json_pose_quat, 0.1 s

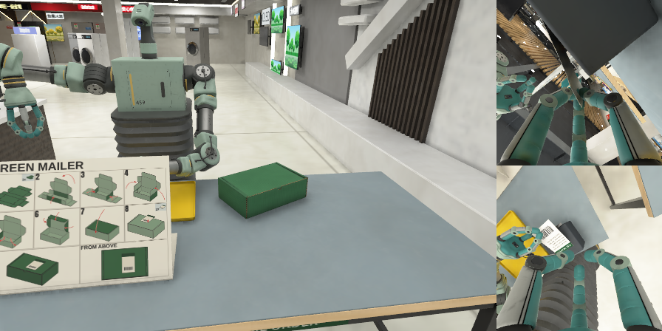R 339 -370 233, 12 10 -99, -89 -44 -15, 19, tips 0 -18 146, 15 9 147, -15 9 147. L 429 -249 108, -15 -98 -12, 18 9 -98, 0, tips 0 7 146, 5 -3 147, -6 -4 146. Base. Camera 1445 191 553, -91 15 -39, 15 99 2
{"right": {"position": [0.339, -0.370, 0.233], "rotation": [0.075, -0.848, 0.524, -0.024], "gripper": 0.019, "thumb": [0.000, -0.018, 0.146], "index": [0.015, 0.009, 0.147], "middle": [-0.015, 0.009, 0.147]}, "left": {"position": [0.429, -0.249, 0.108], "rotation": [0.003, 0.119, 0.740, -0.662], "gripper": 0.000, "thumb": [0.000, 0.007, 0.146], "index": [0.005, -0.003, 0.147], "middle": [-0.006, -0.004, 0.146]}, "base": [0.000, 0.000, 0.000]}

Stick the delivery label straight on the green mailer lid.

{"right": {"gripper": 0.020}, "left": {"position": [0.432, -0.248, 0.153], "rotation": [0.029, 0.143, 0.730, -0.668], "gripper": 0.013, "thumb": [0.000, -0.010, 0.137], "index": [-0.015, 0.009, 0.131], "middle": [0.013, 0.008, 0.132]}}
